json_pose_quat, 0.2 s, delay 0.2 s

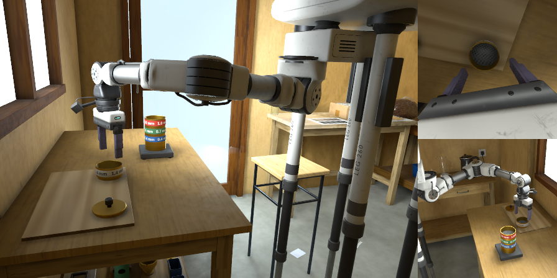R 762 -175 90, 0 0 -100, 38 -92 0, 94. Base. Camera 792 731 370, -34 -90 -27, -94 35 3
{"arm": {"position": [0.762, -0.175, 0.090], "rotation": [0.001, 0.981, 0.195, -0.001], "gripper": 0.094}, "base": [0.000, 0.000, 0.000]}

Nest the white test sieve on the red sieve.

{"arm": {"position": [0.768, -0.168, 0.084], "rotation": [0.001, 0.981, 0.195, 0.001]}}
